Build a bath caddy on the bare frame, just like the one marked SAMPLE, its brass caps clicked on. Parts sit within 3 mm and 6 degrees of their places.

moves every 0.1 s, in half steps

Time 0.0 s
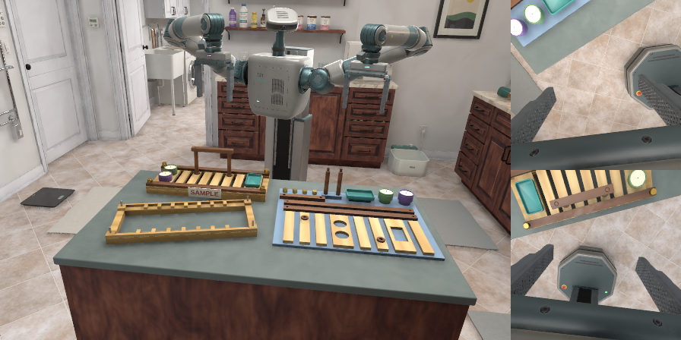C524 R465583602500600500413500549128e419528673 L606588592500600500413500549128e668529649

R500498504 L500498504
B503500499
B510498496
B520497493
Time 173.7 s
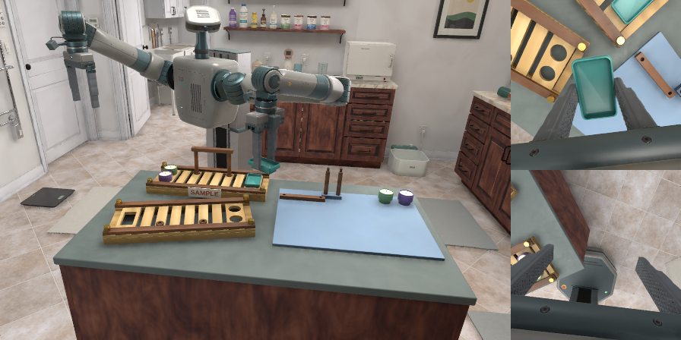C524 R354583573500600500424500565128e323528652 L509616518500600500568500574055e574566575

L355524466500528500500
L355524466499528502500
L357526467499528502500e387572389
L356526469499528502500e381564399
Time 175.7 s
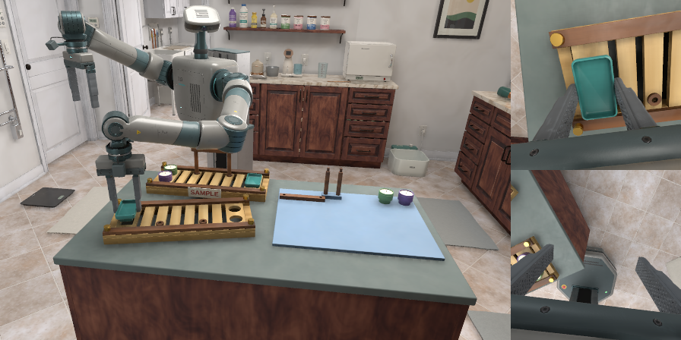C524 R354583573500600500424500565128e323527652 L409645493500600500599500512055e485592528

L496504501
hold
L499498502
hold
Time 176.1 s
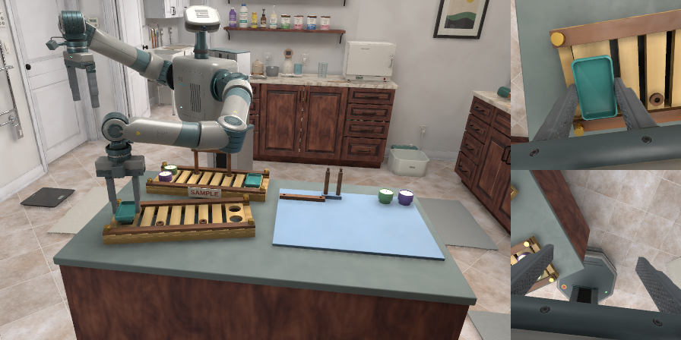C524 R354583573500600500424500565128e323527652 L408646493500600500599500512055e485593528

hold
hold
L501500504
L501504504
L501508504
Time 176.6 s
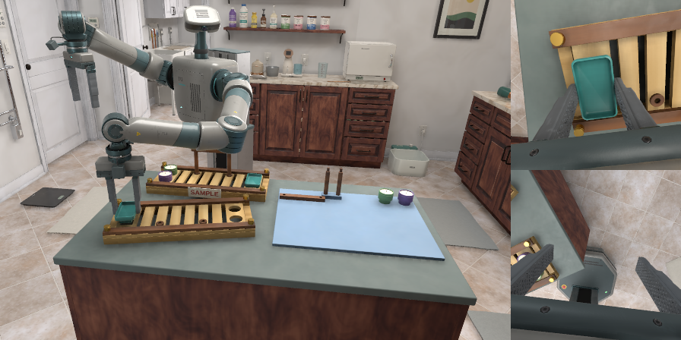C524 R354583573500600500424500565128e323527652 L408646493500600500599500512055e485593528

L501508503
L501508503
L501508503
L499510502
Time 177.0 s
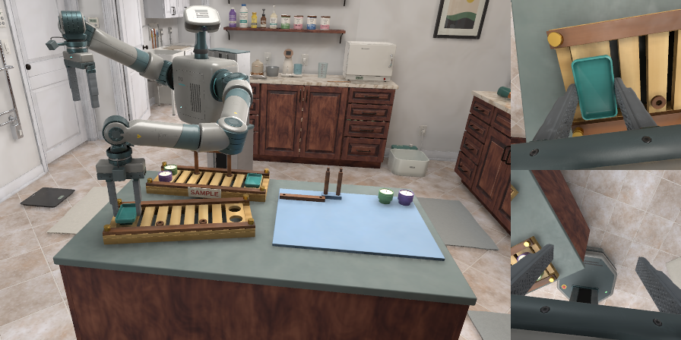C524 R354583573500600500424500565128e323527652 L409648493500600500599500512055e485594529

L499510504
L499510504
L501508504
L501506503
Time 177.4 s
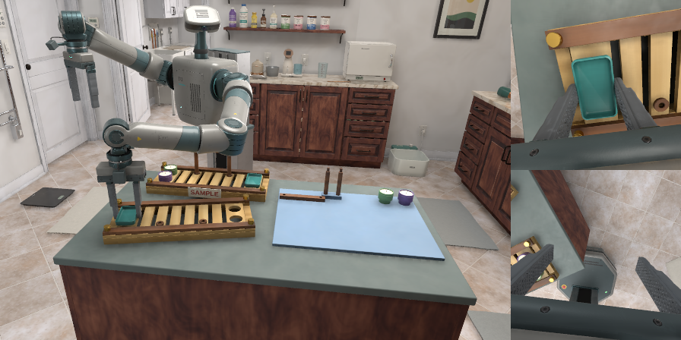C524 R354583573500600500424500565128e323527652 L408650493500600500599500512055e485595529

L501502503
hold
hold
L501500503500500500510
L501500503500500500508
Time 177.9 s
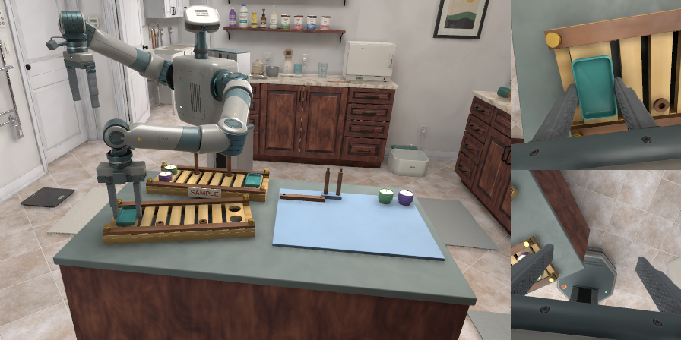C524 R354583573500600500424500565128e323527652 L409651493500600500599500512065e485595529

hold
hold
L499492504
L499474504
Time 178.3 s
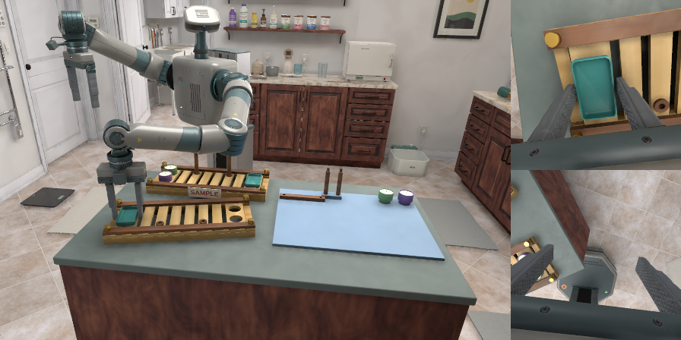C524 R354583573500600500424500565128e323527652 L409651493500600500599500512063e485595529

L505454504
L537440505500496500500
L574438508500492500495
L614448509500488500500
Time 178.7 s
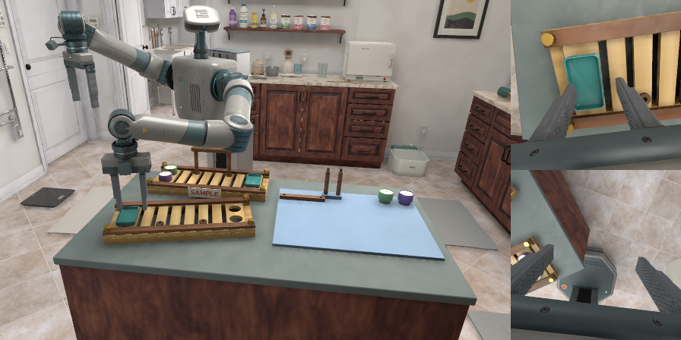C524 R353583573500600500424500565128e323527652 L415642494500600500599500515058e489592528

L636462511500486500500
L648474515500486500500
L650480516501484498500
L651482519501484498500
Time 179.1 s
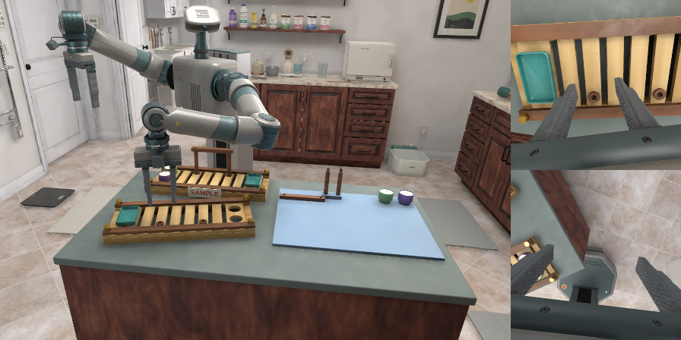C524 R354583573500600500424500565128e323527652 L435639495499600499598501522058e510590531

L653486519503484499500
L652486521503484499500e632474548
L652488521502484501500
L651488523501484498500
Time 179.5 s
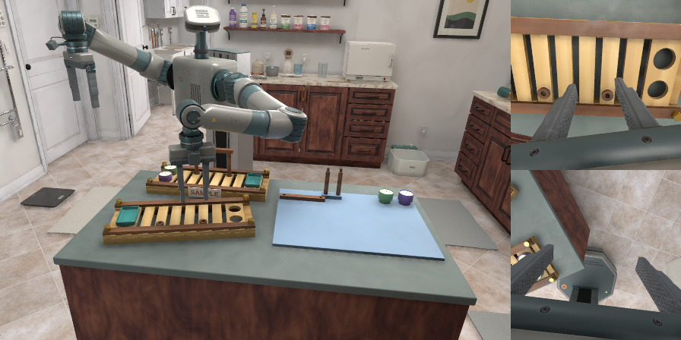C524 R354583573500600500424500565128e323527652 L459637498500600500595500530058e532587538

L651490525500482500500
L652492527501482498500
L652492527500482500500
L651492529500484500500
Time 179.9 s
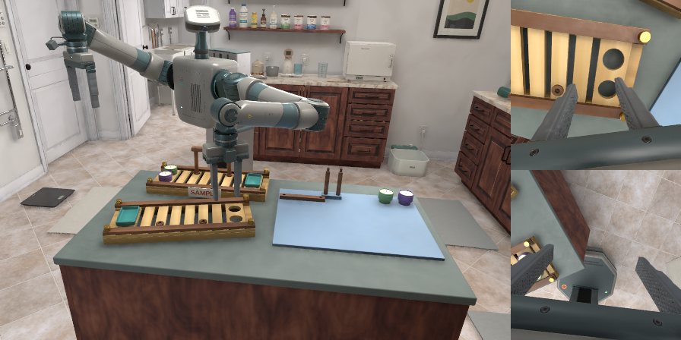C524 R354583573500600500424500565128e323528652 L483636501500600500592500539058e552581550

L651492529500484500500
L650494531503484499500
L650494533503484499500
L649494535500484500500
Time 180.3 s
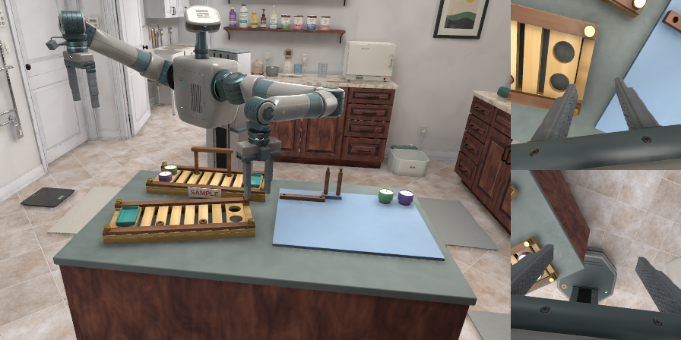C524 R354583573500600500424500565128e323528652 L510635506500600500588500548058e568574565

L651494536500484500500e570458600
L650496538500484500500
L650496538500484500500
L650500539501482498500
